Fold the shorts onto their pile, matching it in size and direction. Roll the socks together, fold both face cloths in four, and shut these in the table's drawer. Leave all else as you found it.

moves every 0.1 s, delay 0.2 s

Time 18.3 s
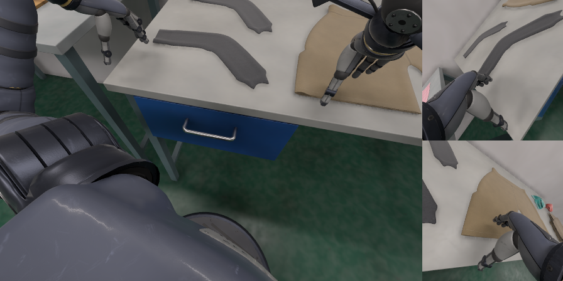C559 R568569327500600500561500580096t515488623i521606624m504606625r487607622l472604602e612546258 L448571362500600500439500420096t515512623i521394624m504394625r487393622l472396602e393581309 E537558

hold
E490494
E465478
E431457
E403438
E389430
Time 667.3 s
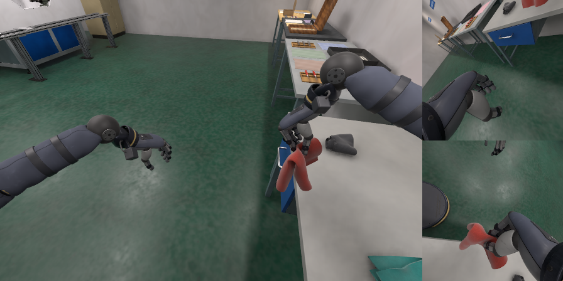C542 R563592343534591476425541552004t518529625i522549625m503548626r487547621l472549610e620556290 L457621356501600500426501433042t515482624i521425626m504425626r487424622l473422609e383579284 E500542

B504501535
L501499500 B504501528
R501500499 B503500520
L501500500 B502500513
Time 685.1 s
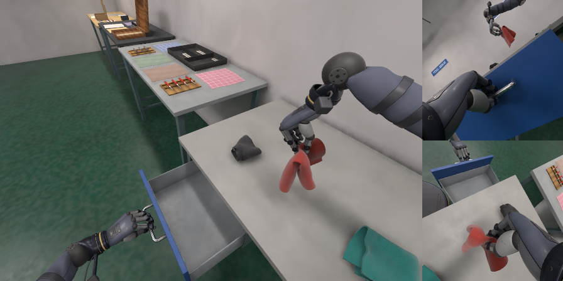C542 R564593343534591476425541552005t515529625i522549625m503548626r487547621l472549610e621556288 L447671323565564541446577465000t515460624i526448625m504448624r487445621l473444609e399624228 E500542

Li493515492l501504499
L497496497t506463479i496517492
L495496496i499518491
L494496496m500503498e492495497
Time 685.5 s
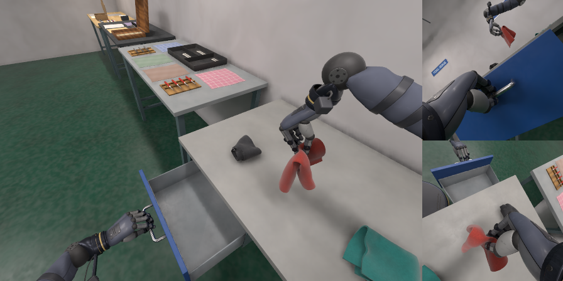C542 R564593343534591476425541552005t515529625i522549625m503548626r487547621l472549610e621556289 L447672322565564541446577465000t514460624i520447624m504448624r487445621l472444609e399624228 E500542

L494496495i497517492
L494496495
L494496495
L494496495
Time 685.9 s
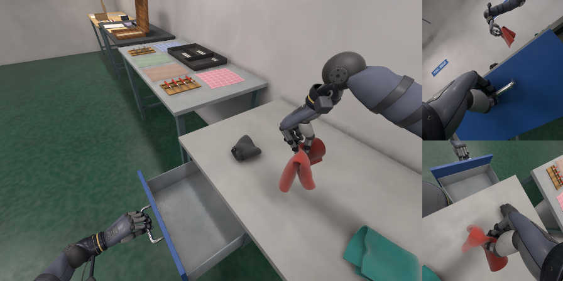C542 R564592343534591476425541552005t515529625i522549625m503548626r487547621l472549610e621556289 L445671321565564541446577465000t515460624i521448625m504448624r487445621l473444609e397622228 E500542

L494496494
L494496494
L494496495
L494496495
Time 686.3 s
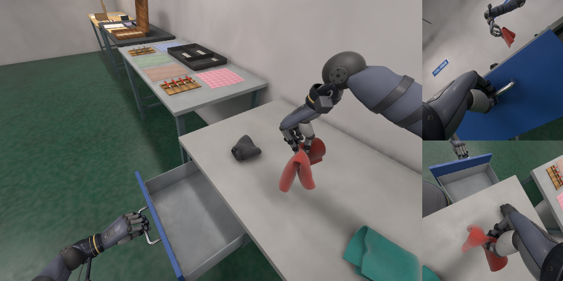C542 R564592343534591476425541552005t515529625i522549625m503548626r487547621l472549610e621556288 L443671320565564541446577465000t515460624i521447625m504448624r487445621l473444609e397622226 E500542

L494496495
L494496495
L494496494
L494496494
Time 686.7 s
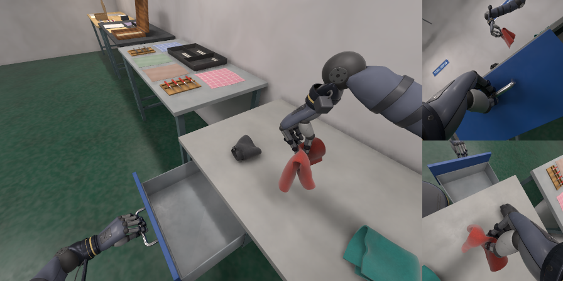C542 R563592343534591476425541552005t515529625i522549625m503548626r487547621l472549610e621556289 L441671319565564541446577465000t515460624i521447625m504448624r487445621l473444609e396621226 E500542

L494496495
L494496495e500499495
L494496495e501499494
L494496495e500498495
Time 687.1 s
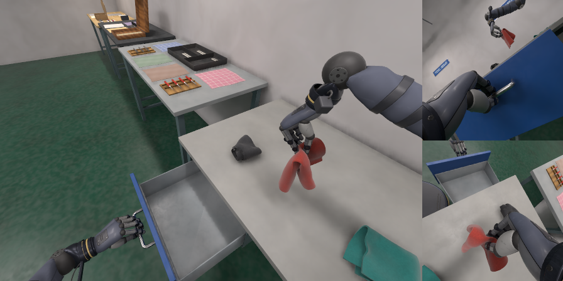C542 R564592343534591476425541552005t515529625i522549625m503548626r487547621l472549610e621556288 L439671317565564541446577465000t515460624i521447625m504448624r487445621l473444609e395621225 E500542

L494497495m500502499e499498495
L494497494e498498495
L494497494e498497495
L494497494499500500500
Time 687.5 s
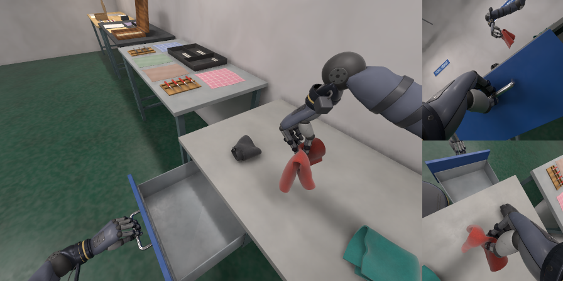C542 R564592343534591476425541552005t515529625i522549625m503548626r487547621l472549610e621556288 L437671316565564541446577465000t515460624i521447625m504448624r487445621l473444609e396621224 E500542

L494497494
L494497494
L495497495
L495497495
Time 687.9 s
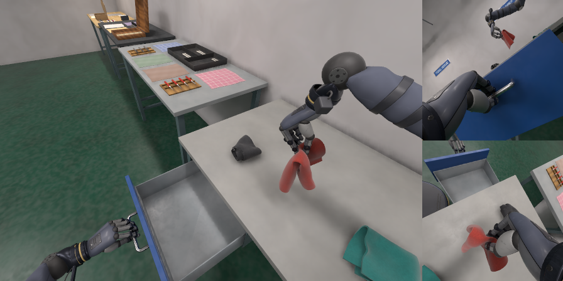C542 R564593343534591476425541552005t515529625i522549625m503548626r487547621l472549610e621556288 L434671315565564541446577466000t515460624i521447625m504448625r487445621l473444609e396621223 E500542

L494497494
L494497494
L494497494500500500500
L494497494
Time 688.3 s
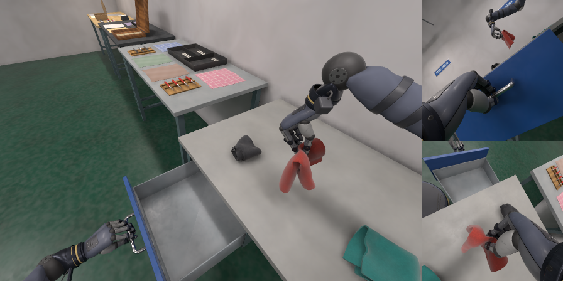C542 R564593343534591476425541552005t515529625i522549625m503548626r487547621l472549610e621556289 L433671314565564541446577465000t515460624i521447625m504448625r487445621l473444609e395620222 E500542

L494497494
L495497495
hold
L499497497
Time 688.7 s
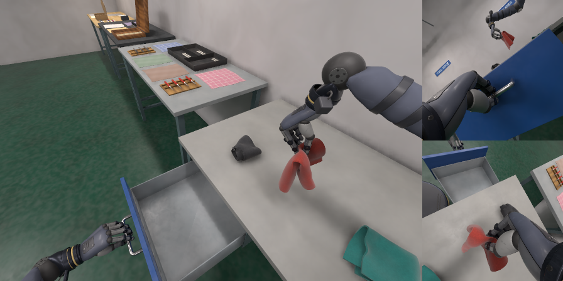C542 R564592343534591476425541552005t515529625i522549625m503548626r487547621l472549610e621556288 L430671312565564541446577466000t515460624i521447625m504448625r487445621l473444609e395620221 E500542

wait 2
E500506
E500524
E500543
E500550
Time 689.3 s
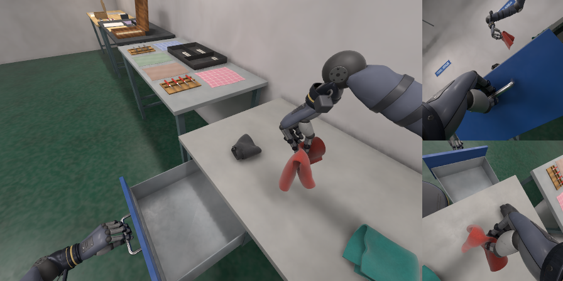C543 R564592343534591476425541552005t515529625i522549625m503548626r487547621l472549610e621556289 L430671312565564541446577466000t515460624i521447625m504448625r487445621l473444609e395619221 E500543

E500537
Lt505463478l500504498
hold
hold
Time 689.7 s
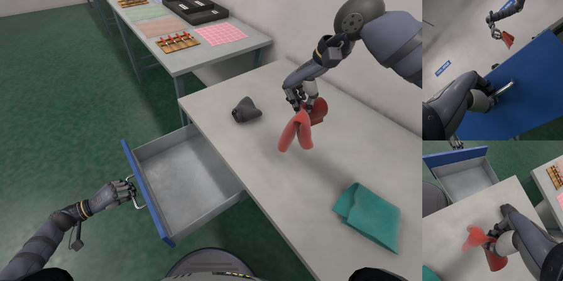C553 R564589345534591476425541552005t515529625i522549625m503548626r487547621l472549610e621552291 L430668314565564541446577466000t515460624i521447625m504448625r487445621l473444609e395616223 E500553

hold
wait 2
R495500493500501500500
R490500487500502500500
R484501480500503500500
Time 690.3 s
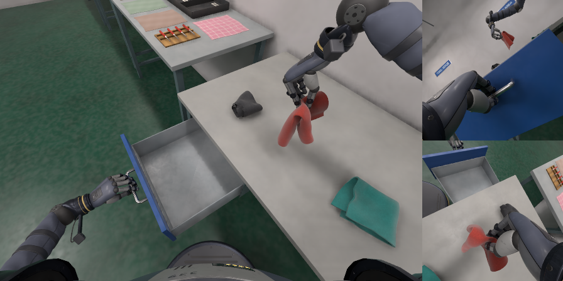C555 R564588345534591476425541552005t515529625i522549625m503548626r487547621l472549610e621552291 L430668314565564541446577466000t515460624i521447625m504448625r487445621l472444608e395615223 E500554

R480503476500504500500
R478504474500504500500
R477505474500504500500
R477506474500504501500
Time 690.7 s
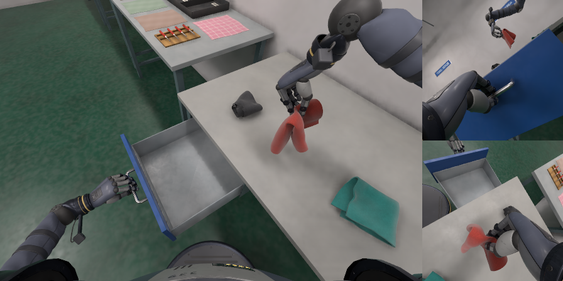C555 R558589339533591475427541555005t515529625i522549625m503548626r487547621l472549610e621552291 L430668314565564541446577466000t515460624i521447625m504448625r487445621l472444608e395615224 E500554

R477507475500504501500 Lt505463479i498518491m500501500l502504499
R477508476500504500500
R477509476500505500500
R477510477500505500500 Li497516492
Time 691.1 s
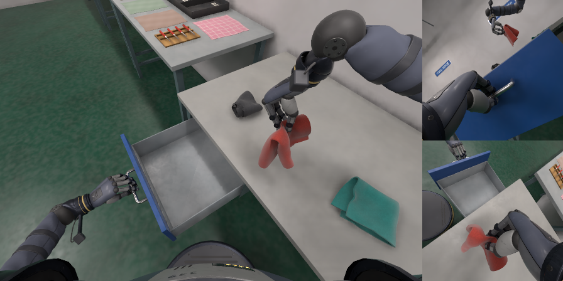C555 R546592327531591473431541560005t514529625i522549625m503549626r487547622l472549610e620553292 L430668314565564541446577466000t515460624i522447625m504448625r487445621l472444608e395615224 E500554

R477511477500504500500e490502511
R476511478500504501500e487501512 Lt504463479i498517491
R475511479500505501500 Li501519490
R476513480500505500500
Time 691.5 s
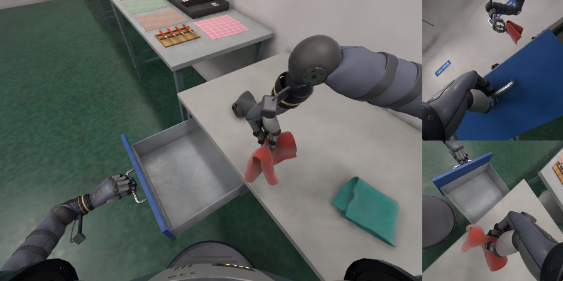C555 R537597318529591471435541564005t514529625i522549625m503549627r487547622l472549610e615555297 L430667314565564541446577466000t514460624i519447625m504448625r487445621l472444609e395616223 E500554

R476514480500504500500 Li499517491
R476515480500504500500
R477517481500504500500t503523493
R478518482500504500500
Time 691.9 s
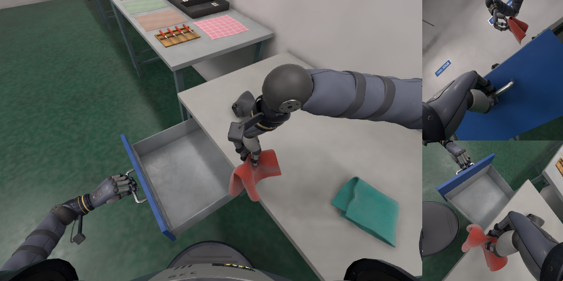C555 R526602309527591469439541568005t514529625i522549625m503549627r487547622l472549610e607557303 L430668314565564541446577466000t514460624i522448624m504448625r487445621l472444609e395615223 E500554

R479520483500504500500
R481522485501504500500
R483525486501504500500t503524493
R486528489500504501500
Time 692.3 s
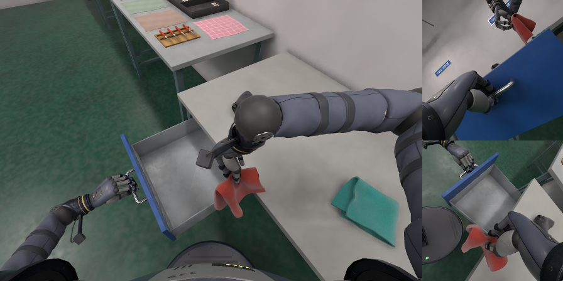C555 R514612300525591468444541572005t514529625i522549625m503549627r487547622l472549610e596563310 L430668314565564541446577466000t514459624i521448624m504448625r487445621l472444609e395615223 E500554

R488530491500503501500
R491531492500503500500
R492532493e490517499
R494533495501502500500
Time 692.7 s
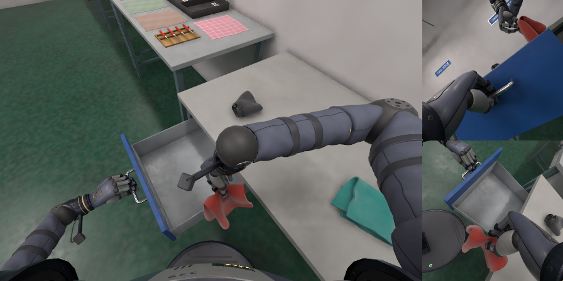C555 R507624296523591466448541575005t513529625i522549625m503549627r487547622l472549610e588572311 L430668314565564541446577466000t514459624i521448624m504448625r487445621l472444609e395615223 E500554

R496533497501502501500
R497533500500502501500
R497532504
R494530509
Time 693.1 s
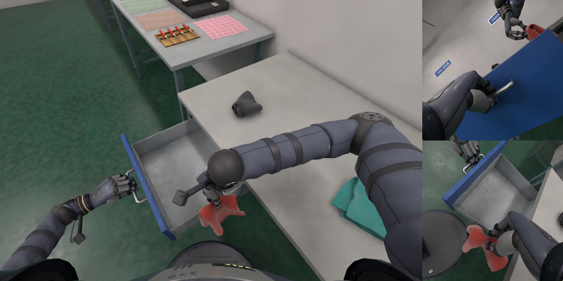C555 R504637294522591466450541577005t513529625i522549625m503549627r487547622l472549610e585580310 L430667314565564541446577466000t514459623i521448624m504448625r487445621l472444609e395615223 E500554

R491527513
R492520512
R495513508e493502501
R498506504
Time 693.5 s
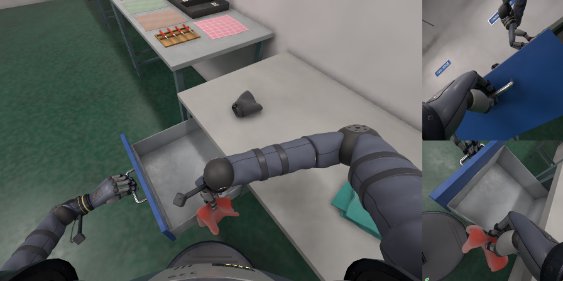C555 R501653298522591465451541577005t513529625i522549625m503549627r487547622l472549610e582587308 L430667314565564541446577466000t514459623i521448624m504448625r487445621l472444609e395615223 E500554

hold
hold
hold
hold
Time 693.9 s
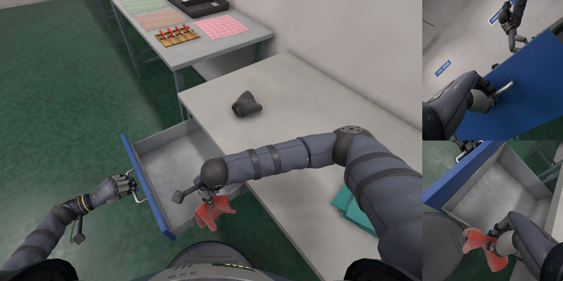C555 R499657300522591465451541577005t513529625i522549625m503549627r487547622l472549610e581587308 L430667314565564541446577466000t514459623i521448624m504448625r487445621l472444609e395615223 E500554

hold
Lt506463479i499516493m500502499r501505498
R501499499
hold
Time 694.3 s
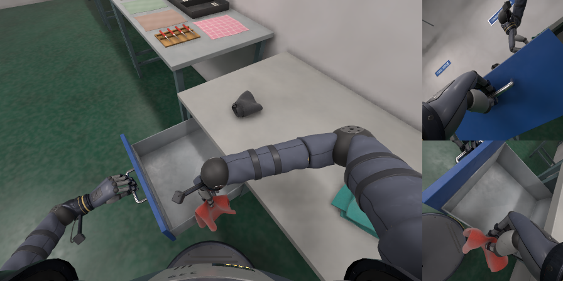C555 R499656300521591465451541577005t513529625i522549625m503549627r487547622l472549610e581587308 L430667314565564541446577466000t514459623i521448624m504448625r487445621l472444609e395615223 E500554

Li499517492
Ll501504499
hold
R499500502 Li500518491
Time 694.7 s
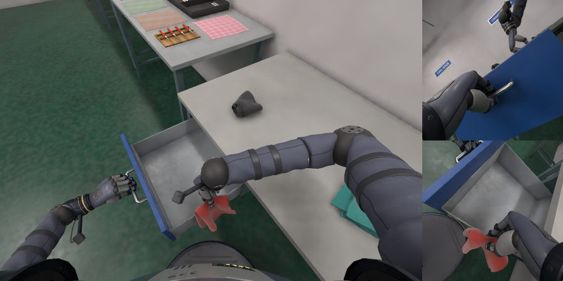C555 R499656300521591465451541577005t513529625i522549625m503549627r487547622l472549610e581587308 L430667314565564541446577466000t514459624i521447625m503448625r487445621l472444609e395615223 E500554

R497500505 Ll502505499
R494502508
R493504510
R492506511
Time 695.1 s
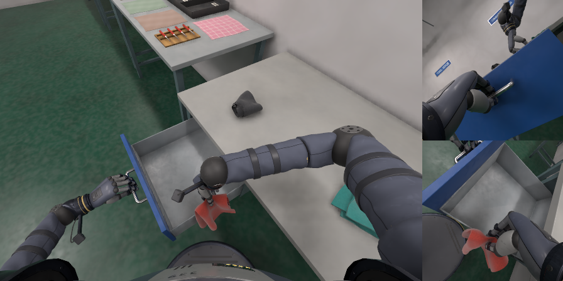C555 R499657302522591465451541577005t513529625i522549625m503549627r487547622l472549610e580587308 L430667314565564541446577466000t514459624i519447624m503448625r487445621l472444609e395615223 E500554

R492507511501500500500
R494509510
R495511508
R496513507
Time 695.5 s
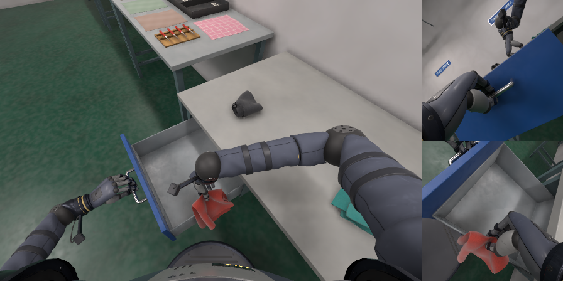C555 R496659306522591465451541577005t513529625i522549625m503549627r487547622l472549610e576588309 L430667314565564541446577466000t514459624i519447624m503448625r487445621l472444609e395615223 E500554

R497514506
R497514505
R497514504
R497514505
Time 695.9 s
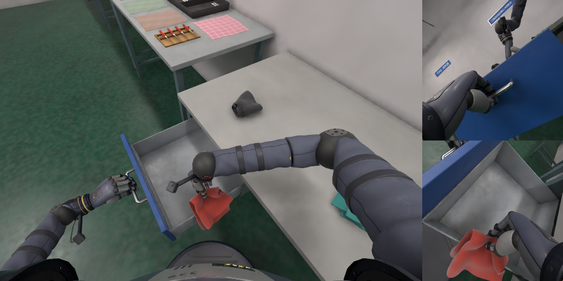C555 R493664310522591466451541577005t513529625i522549625m503549627r487547622l472549610e574591308 L430667314565564541446577466000t514459624i519447624m503448625r487445621l472444609e395615223 E500554

R496514506
R496513507
R496512507501500501500e492502500
R496512507502500501500
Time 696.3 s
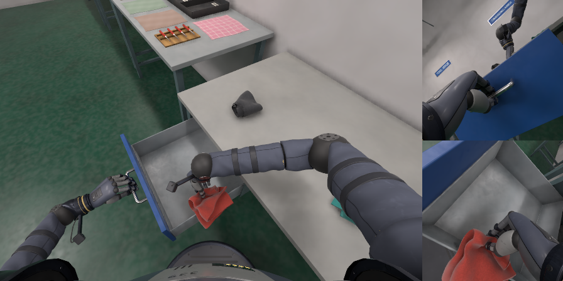C555 R491672313522591466451541577005t513529625i522549625m503549627r487548622l472549610e571594307 L430667314565564541446577466000t514459624i519447624m503448625r487445621l472444609e395615223 E500554

R495512507
R496510504
R498506503
R499503502
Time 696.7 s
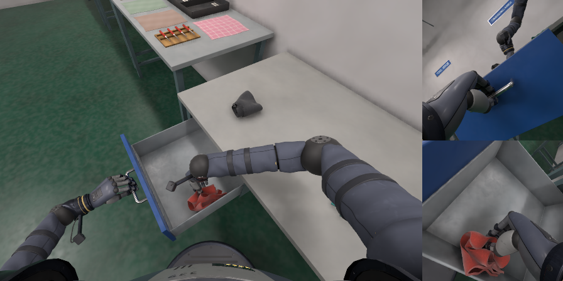C555 R489678317521592467451539578005t513529625i522549625m503549627r487548622l472549610e567595307 L430668314565564541446577466000t514459624i519447624m503448625r487445621l472444609e395615223 E500554

Ll501506498
hold
hold
R501499499
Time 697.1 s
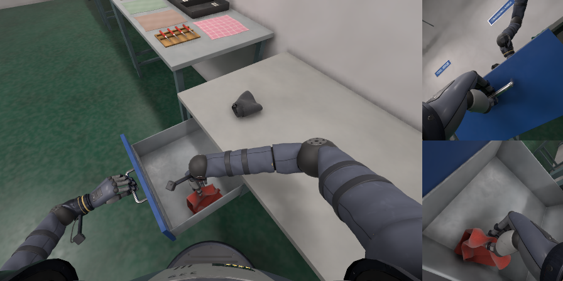C555 R488680318521592467451539578005t513529625i522549625m503549627r487547622l472549610e566596306 L430667314565564541446577466000t514460624i519448624m503448625r487445621l471444609e395615223 E500554

R500499500
R499501502
R497503504
R495505506
R495506508501501501500 Li500517492m500501499r501504498l503506498
R495506508
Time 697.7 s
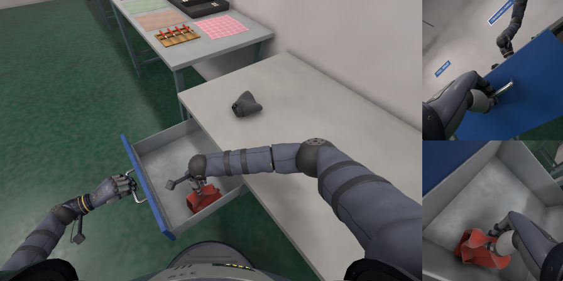C555 R488680319521592467451539578005t513529625i522549625m503549627r487547622l472549610e565596306 L430667314565564541445577466000t514460624i519448624m503448625r487445621l471445609e395615223 E500554

R495507508501500501500 Li499516493
R495507508 Li497512495
R495507508502500501500 Li496510496
R495508507
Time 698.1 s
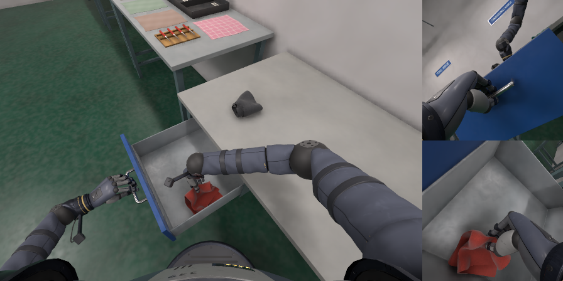C555 R485683322520592468451538578004t513530625i522549625m503549627r487547622l472549610e561598305 L430667314565564541446577466000t515460624i523448624m503448625r488445621l473445609e395615223 E500554

R496508507502500501500 Lt505463479i497514493
R496508507 Li498515493
R496508506502500501500 Li499516492
R497506505
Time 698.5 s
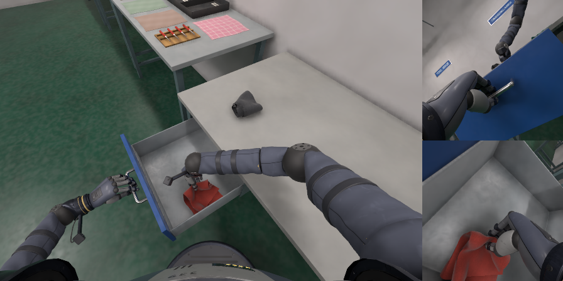C555 R483688326519593470450536579004t513530625i522549625m503549627r487547622l472549610e558600304 L430668314565564541446577466000t514459624i521447625m503448625r488445621l472444609e395615223 E500554

R498504503 Li495510496
Lt504463479i492506497r500503499
Li494509496
Li497515493r500504498l503506498
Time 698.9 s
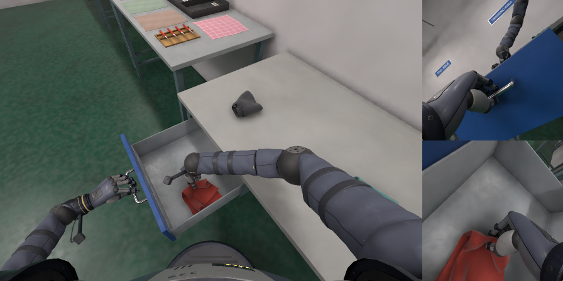C555 R481691329519594471450535579004t513530625i522549625m503549627r487547622l472549610e555601303 L430667314565564541446577466000t515460624i527448625m503448624r488445621l473445609e395615223 E500554

Li498516493
R501500500 Li497515493
R500502501 Lt506464479i496513494
R499503502 Li495512495m501501500
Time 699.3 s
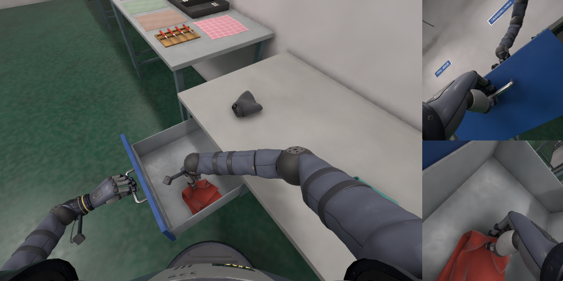C555 R481691329519594471450534579004t513530625i522549625m503549627r487547622l472549610e555601303 L430668314565564541446577466000t514459623i524448625m503448625r487445621l472444609e395615223 E500554

R498503502 Li497515493
R498504502
R498503502501500501500 Li499517492m500502499
Li502519490
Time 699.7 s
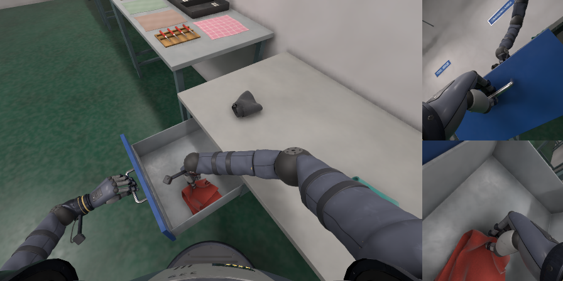C555 R481692330519594471450535579005t513530625i522549625m503550627r487548622l472549610e553601303 L430668314565564541446577466000t514459623i520447625m504448625r487445621l472444609e395615223 E500554

R501500500 Li500517491
Li497512494m500501499
Li498513494
R500500500500500500500t503522493i498490496m502493496r500501500l500501500
